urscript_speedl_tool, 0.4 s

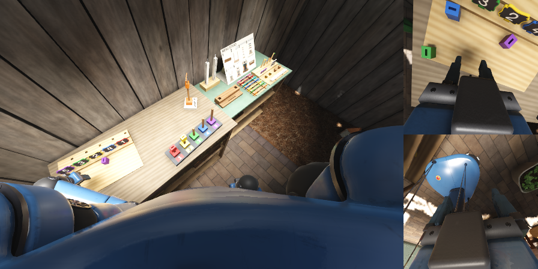R 186 793 82, 0 100 1, 99 0 14, 94. L -631 742 123, -25 93 26, 71 0 70, 44. Base. Camera 1648, 0 88 48, 100 0 0

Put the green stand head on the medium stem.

speedl(in_tool([0.000, 0.000, 0.000, 0.00, 0.00, 0.00]), a=5) # right
rq_move(0) # right
speedl(in_tool([-0.009, -0.224, 0.038, 0.00, -0.03, -0.01]), a=5) # left
rq_move(137) # left
set_base([0.000, 0.000, 0.000])
